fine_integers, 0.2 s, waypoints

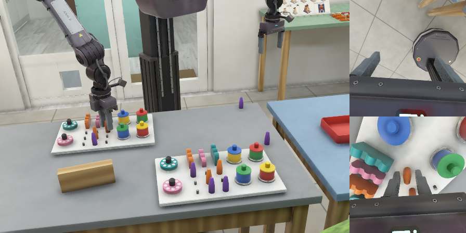R 229 -452 46, 0 0 -100, 99 15 0, 30. L 282 349 173, 0 0 -100, 0 -100 0, 110. Base. Camera 1337 -871 686, -74 48 -47, 57 82 -5
22930,-45164,4563,20501,23790,4,2991,28218,34865,17302,31387,-12,70,11000,0,0,0

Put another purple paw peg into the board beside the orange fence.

23174,-44215,7899,20501,23775,-2,2990,28197,34877,17301,31382,-11,82,11000,2,-17,2
